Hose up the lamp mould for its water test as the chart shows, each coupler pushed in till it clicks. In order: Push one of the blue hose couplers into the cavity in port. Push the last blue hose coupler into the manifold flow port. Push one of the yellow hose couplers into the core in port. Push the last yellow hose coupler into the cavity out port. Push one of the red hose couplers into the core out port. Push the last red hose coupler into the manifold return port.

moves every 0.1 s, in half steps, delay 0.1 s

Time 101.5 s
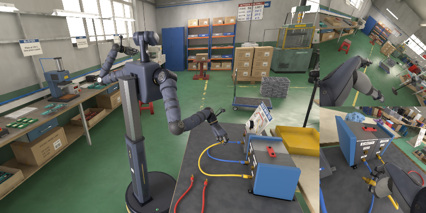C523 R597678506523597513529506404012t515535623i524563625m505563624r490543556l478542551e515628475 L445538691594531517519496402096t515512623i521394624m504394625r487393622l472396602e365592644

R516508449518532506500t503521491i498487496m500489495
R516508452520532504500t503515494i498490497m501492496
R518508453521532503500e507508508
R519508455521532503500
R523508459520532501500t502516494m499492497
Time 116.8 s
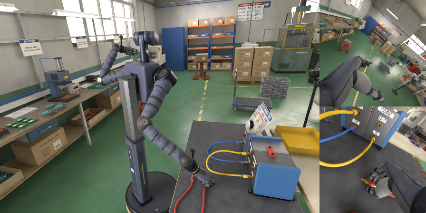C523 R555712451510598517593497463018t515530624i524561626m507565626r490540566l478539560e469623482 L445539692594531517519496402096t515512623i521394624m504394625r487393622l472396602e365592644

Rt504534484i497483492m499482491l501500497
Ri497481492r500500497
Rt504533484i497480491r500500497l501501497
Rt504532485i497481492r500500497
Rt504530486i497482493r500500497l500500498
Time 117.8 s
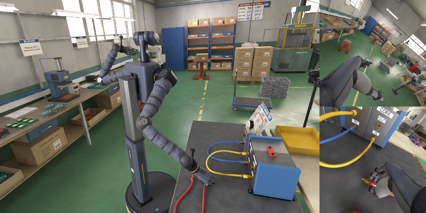C523 R554710452510598518592498461012t515534623i523561625m506562625r490541558l478541553e468622481 L445538691594531517519496402096t515512623i521394624m504394625r487393622l472396602e365592644

R508432503501530504500t502517494i499488496r500501499e468508533
R514430504500536503500m500491497
R521432503497536503500t503521492i497488496m500490496r500502499
R528434502494536502500t503525490i497487495m500489495
R531434502493538501500t504528488i497485494m499488494
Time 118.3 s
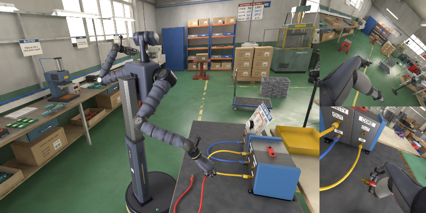C523 R558692452512598515577500437013t515533623i523560625m506562625r490542556l478541551e462624489 L444539692594531517519496402096t515512623i521394624m504394625r487393622l472396602e365592645

R535438504494538500500
R539444506496538501500t504529488i498483494m499486494
R544454505498536501500
R546464505500536500500
R546478505504536499500
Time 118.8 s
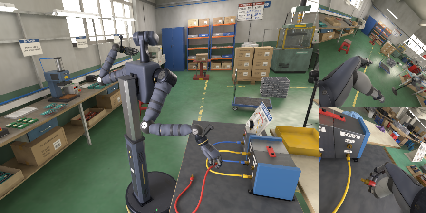C523 R568678453515599506551498414012t514533624i524559625m507562625r490543556l478541551e471637500 L445539692594531517519496402096t515512623i521394624m504394625r487393622l472396602e365592645

R546488505507536499500
R546496505511536501500
R544500505514534501500t506530487
R542506503517532501500
R538510501517532501500
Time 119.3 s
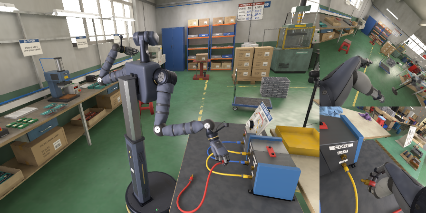C523 R580676454518598511520507402012t514533624i525559625m507562625r490543556l478541551e491646503 L445538691594531517519496402096t515512623i521394624m504394625r487393622l472396602e365592645

R535510501520532501500
R533512501521530500500
R534514500521530500500
R533516498520530499500
R536514496521530497500
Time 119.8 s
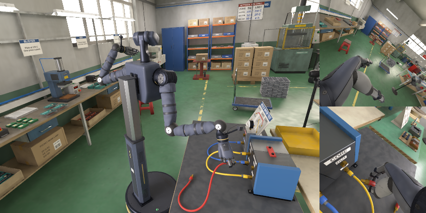C523 R590679455523595523492525404012t514533624i525559625m507562625r490543556l478541551e510648505 L445538691594531517519496402096t515512623i521394624m504394625r487393622l472396602e365592645

R540514494519530497500
R545514490516528497500t507530487
R548514488511526498500
R545510488507518499500
R538508489503510497500
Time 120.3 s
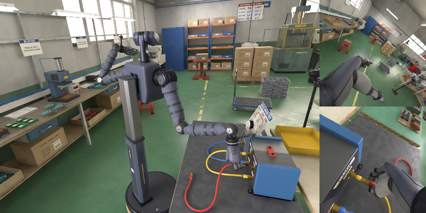C523 R601683453532590530469540413012t514533624i525559625m507562625r490543556l478541551e526646506 L445538691594531517519496402096t515512623i521394624m504394625r487393622l472396602e365592645

R523504493
R511502498500502500500
R504500499
hold
hold
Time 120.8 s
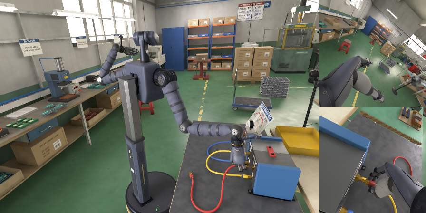C523 R606684452533589530467541415012t514533624i525559625m507562625r490543556l478541551e532644505 L445538691594531517519496402096t515512623i521394624m504394625r487393622l472396602e365592645

R504498499500506503500t508530487i496484493
R506498498500512503500
R509498498
R507502499501502502500
R509500498
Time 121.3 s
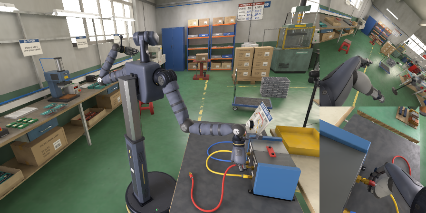C523 R608684451534590528462540417012t515533624i523560625m507561625r490543556l478541551e535643505 L445538691594531517519496402096t515512623i521394624m504394625r487393622l472396602e365592645

R509498498
R506498498
R506500498
hold
hold
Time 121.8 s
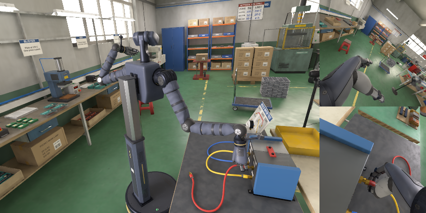C523 R609684451533590529462540417012t514533624i523559625m507561625r490543556l478541551e536642504 L444539692594531517519496402096t515512623i521394624m504394625r487393622l472396602e365592645

hold
R504500499
R507500496
R512498495
R515498495
R516500497
R515500495
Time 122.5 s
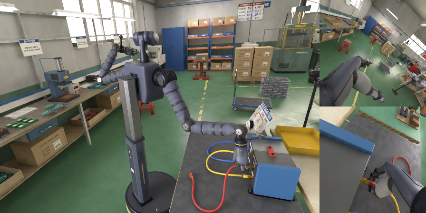C523 R610684450533590529462540417012t514533624i523559625m507561625r490543556l478541551e538641504 L444539692594530517519496402096t515512623i521394624m504394625r487393622l472396602e365592645

R513498497
hold
hold
hold
R507500499500502497500t506516495i499492497m499493497
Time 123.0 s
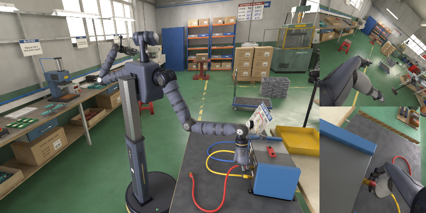C523 R611684450533590529462540417012t513533623i523559625m507562625r490543556l478541551e539641503 L444539692594530517519496402096t515512623i521394624m504394625r487393622l472396602e365592645

R503500500499504496500t501500500i500499500m500499500
R497502503497506497500t500498500i500501500m500501500
R488504505497508497500t500497500i500503500m500502500e480510507
R477506510498510494500t500497500i500504500m500503500
R469506513498512494500t501496500i500505500m500504500r500499502l500499501
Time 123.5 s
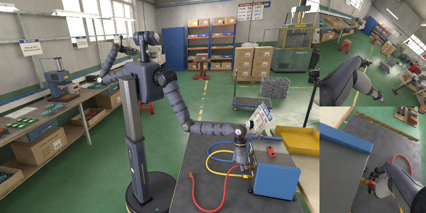C523 R609685451536590526459540418018t513530624i523562625m506564625r490543556l478541551e536642505 L445538691594531517519496402096t515512623i521394624m504394625r487393622l472396602e365592644

R472504511498512494500m500502500r500497503l501497503
R481502506499508496500r500498506l501498505
R491502502t501500501r500499504
Rl500500503
R502502499500500500500r500500502
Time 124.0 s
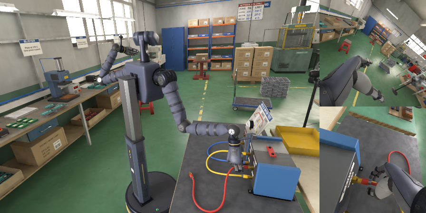C523 R604685452542588522455541421025t514527624i523566625m506567626r490540561l479539556e531646509 L445539691594531517519496402096t515512623i521394624m504394625r487393622l472396602e365592644

Rt501500500l500500502
R500498500t501505500i500496500m500495500r500500504l500500503
Rt501506500i500495500
Ri500495500m500494500
Rt500505500i500495500m500494500
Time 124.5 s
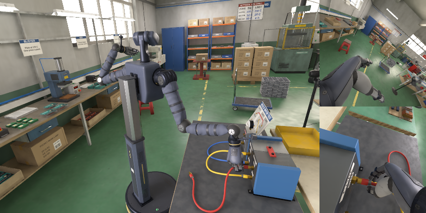C523 R604685452542588521455541421016t515531625i523562625m506562626r490540565l478539559e531646509 L445539691594531517519496402096t515512623i521394624m504394625r487393622l472396602e365592644

Rt499505500i500495500m500494500
Rt499505500i500495500m500494500
Rt500500499i500495500m500494500
Rt500500499i500499499m500493499
Ri500500499m500493499
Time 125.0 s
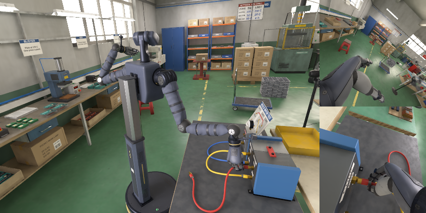C523 R604685452542588521455541421008t515533625i524557626m507555626r490540566l478539560e531646509 L445538691594531517519496402096t515512623i521394624m504394625r487393622l472396602e365592644

R501500502m500493499
Rt501507499i500498500m499496498
Rt501515496i499494499m499493496r500500498l501501498
Rt502518495i499492498m499492495r500500497
Rm499490495l501501497
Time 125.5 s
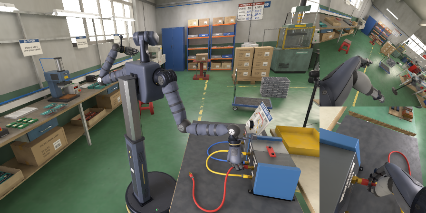C523 R604685452542588522455541421006t515533625i524556625m507553627r490540565l479539559e531646509 L445538691594531517519496402096t515512623i521394624m504394625r487393622l472396602e365592644

Rt502517494i499493497r500500497
R503500500t502518494i498492497r500500497l500500498
R506500498l500500498
R510498496t502519494m499489495r499500497l500500498
R517498496t503522492i498490496m498488493l500501498
R522498494t503525491i498489496m498487493r500501497l500501498
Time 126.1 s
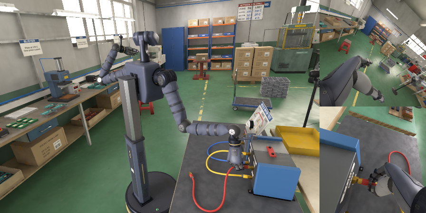C523 R605685452541588522455541421005t514534625i523555625m507553626r490540560l479540555e531645509 L444539692594531517519496402096t515512623i521394624m504394625r487393622l472396602e365592644

R526496493t504527489i498487495m498485492l500501498
R529498494t505530487i497486494m500484491r500501498l500501498
R533498492t505531485i497484493m499483490
R529500494m496483491r499501499 L509498498
Rt505531486l500500499
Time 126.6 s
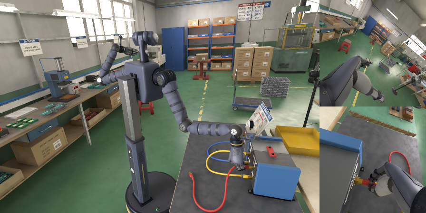C523 R606685452541589522454540421003t513535624i523555625m508552626r490541557l478542552e534644508 L444539692594530517519496402096t515512623i521394624m504394625r487393622l472396602e365592645

R517498496
R507498499
R498500501
R491498505
R490498504
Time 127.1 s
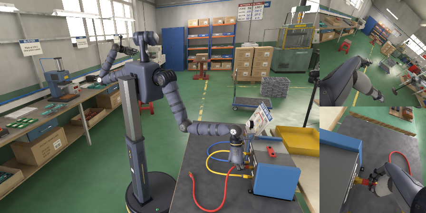C523 R606685452541588522454541421003t514535624i524555625m507552626r490542556l478542551e532645509 L444538691594531517519496402096t515512623i521394624m504394625r487393622l472396602e365592644

hold
L497502503
hold
hold
hold
